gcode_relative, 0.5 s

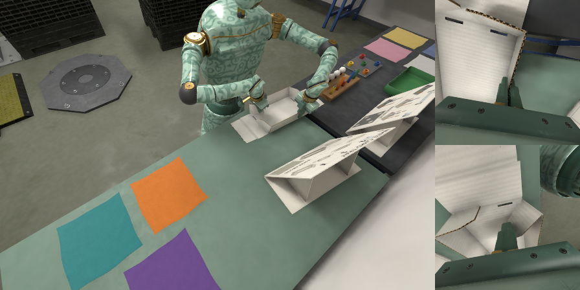R 436 -27 55, -4 36 -93, -100 -9 0, 0. L 546 155 37, -6 -1 -100, 99 9 -6, 2. Base. Camera 1005 -571 818, -51 26 -82, 45 89 0

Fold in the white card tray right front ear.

T1 G91 G1 X6.8 Y-45.9 Z33.7 A-15.0 B-0.9 C-3.3 S0.2
T2 G91 G1 X0.0 Y0.0 Z0.0 A0.0 B0.0 C0.0 S0.0
